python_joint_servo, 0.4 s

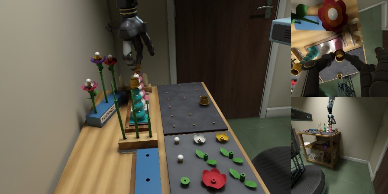R joints -39 66 65 79 118 -75 -31, 305 751 984, 4 -3 -100, 76 -65 5, 25, tips 0 -24 175, 30 110 168, 0 24 178, -30 109 169. Torso joints 554. Base. Camera -502 951 1252, 86 -24 -46, -31 -94 -10
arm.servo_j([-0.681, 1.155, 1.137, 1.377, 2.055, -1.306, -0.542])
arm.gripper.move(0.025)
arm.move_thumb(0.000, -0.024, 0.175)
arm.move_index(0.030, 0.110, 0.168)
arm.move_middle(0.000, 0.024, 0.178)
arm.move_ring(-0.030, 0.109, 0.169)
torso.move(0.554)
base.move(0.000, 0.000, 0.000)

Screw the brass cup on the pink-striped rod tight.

arm.servo_j([-0.715, 1.109, 1.041, 1.347, 2.183, -1.268, 0.128])
arm.gripper.move(0.010)
arm.move_thumb(0.000, -0.015, 0.173)
arm.move_index(0.030, 0.098, 0.174)
arm.move_middle(0.000, 0.009, 0.173)
arm.move_ring(-0.030, 0.097, 0.175)
